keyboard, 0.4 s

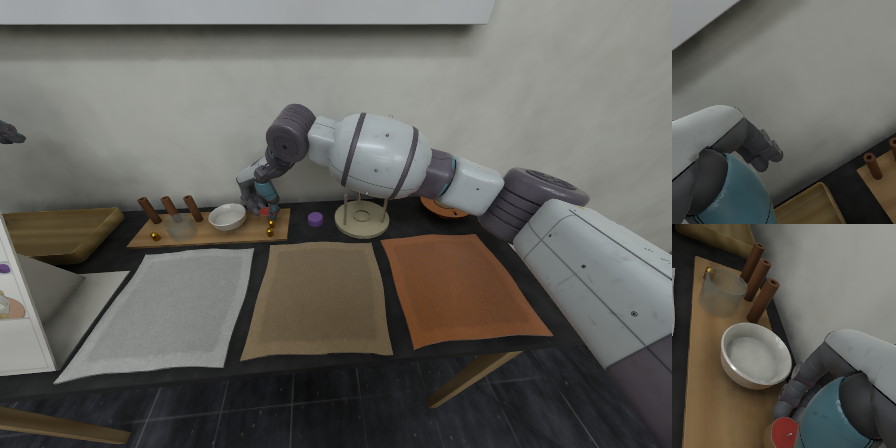R -194 380 476, 0 100 1, -87 -1 49, 30, tips 22 31 153, 30 80 154, 6 82 154. L -597 152 346, 0 100 0, 9 0 -100, 119, tips 21 13 152, 30 -130 154, 6 -130 154. Base. Head -5 42. Camera 411, 0 67 74, 100 0 0

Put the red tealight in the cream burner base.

R> d6 r35 s2 x15
